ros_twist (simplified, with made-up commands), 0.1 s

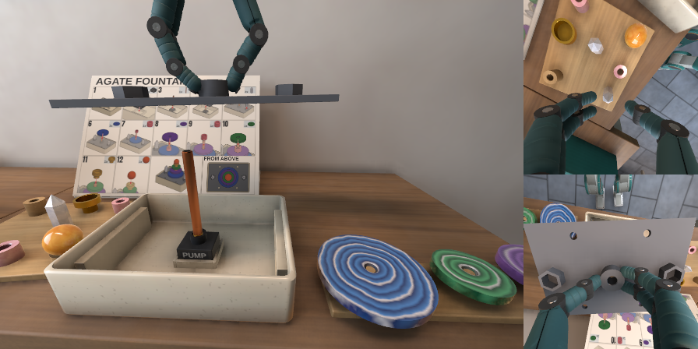R 449 2 232, -1 0 -100, -1 100 0, 24, tips 0 -21 144, 12 21 146, -12 20 146. L 459 331 109, -1 -3 -100, -94 -33 2, 39, tips 0 28 145, 12 -28 146, -12 -28 146. Base. Head -9 21. Camera 195 -14 210, 93 -14 -35, -15 -99 0

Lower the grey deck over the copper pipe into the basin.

right_twist: {linear: {x: -0.052, y: 0.080, z: -0.014}, angular: {x: 0.03, y: -0.01, z: -0.64}}
right_gripper: {position: 0.010}
right_thumb: {thumb_x: 0.000, thumb_y: 0.000, thumb_z: 0.000}
right_index: {index_x: 0.000, index_y: 0.000, index_z: 0.000}
right_middle: {middle_x: 0.000, middle_y: 0.000, middle_z: 0.000}
left_twist: {linear: {x: 0.002, y: 0.013, z: -0.003}, angular: {x: 0.04, y: -0.02, z: 0.03}}
left_gripper: {position: 0.039}
left_thumb: {thumb_x: 0.000, thumb_y: 0.000, thumb_z: 0.000}
left_index: {index_x: 0.000, index_y: 0.000, index_z: 0.000}
left_middle: {middle_x: 0.000, middle_y: 0.000, middle_z: 0.000}
cmd_vel: {linear: {x: 0.000, y: 0.000}, angular: {z: 0.00}}
head: {pan: 0.00, tilt: 0.00}
